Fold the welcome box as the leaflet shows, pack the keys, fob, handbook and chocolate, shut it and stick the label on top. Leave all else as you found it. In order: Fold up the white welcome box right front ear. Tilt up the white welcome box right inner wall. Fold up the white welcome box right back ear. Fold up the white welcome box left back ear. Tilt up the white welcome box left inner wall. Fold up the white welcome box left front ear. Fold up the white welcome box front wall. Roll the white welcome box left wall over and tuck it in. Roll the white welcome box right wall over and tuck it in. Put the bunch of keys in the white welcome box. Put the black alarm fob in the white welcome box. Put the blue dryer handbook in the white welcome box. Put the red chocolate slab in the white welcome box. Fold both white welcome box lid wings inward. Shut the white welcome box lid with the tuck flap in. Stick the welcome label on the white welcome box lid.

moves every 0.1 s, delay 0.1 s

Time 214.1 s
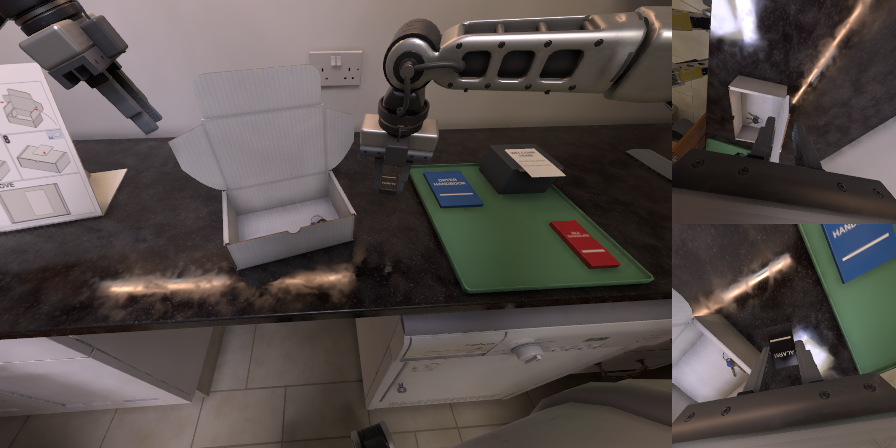C545 R523572346503599513599500485031e588513311 L429542344531595510468500595026e401500268 E485546

R468500505500482500500
R468501506500481500500
R468501507500481500500
R468501508501483500500
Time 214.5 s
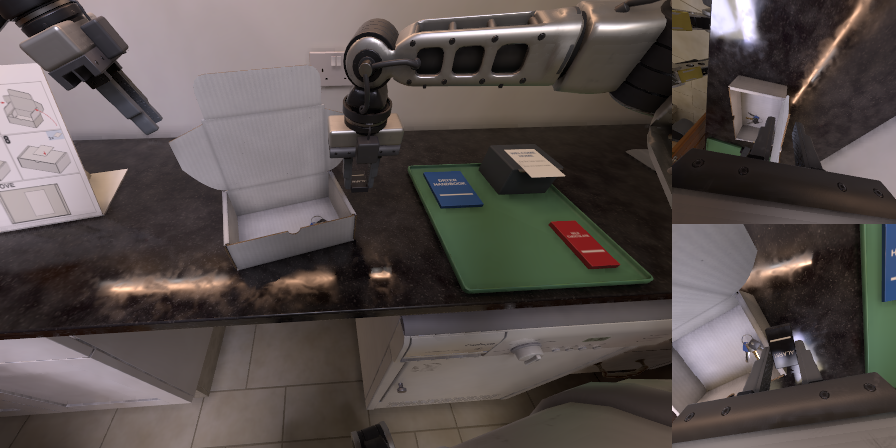C545 R509572348499599513599500513031e577512316 L429542344531595510468500595026e401500268 E485546

R468501509501486500500
R469501511500492501500
R472502510500497501500
R482501506
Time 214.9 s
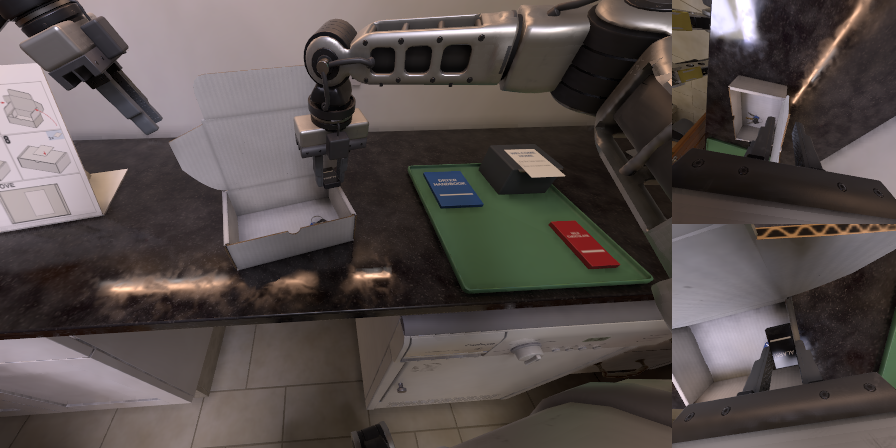C545 R495573352496599513595500532031e565513319 L429542344531595510468500595026e401500268 E485546

hold
hold
hold
R497519505
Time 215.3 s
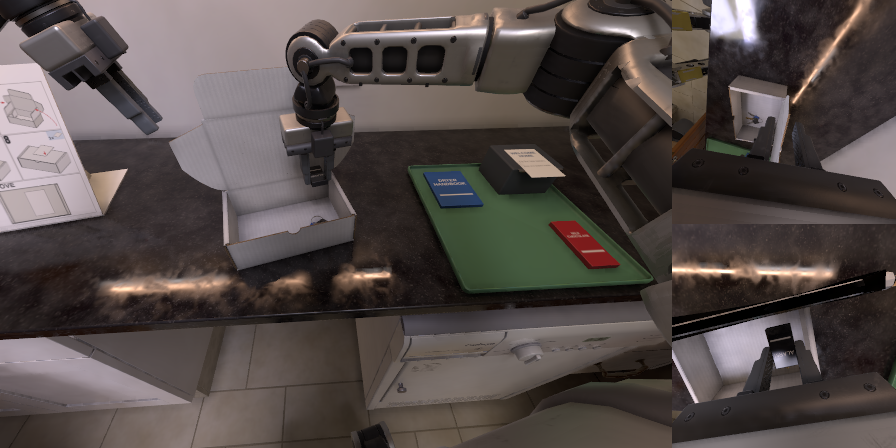C545 R490573353495599513594500533031e560514320 L429542344531595510468500595026e401500268 E485546

R495539508
R496550506500500499500
R498546502
R499532500
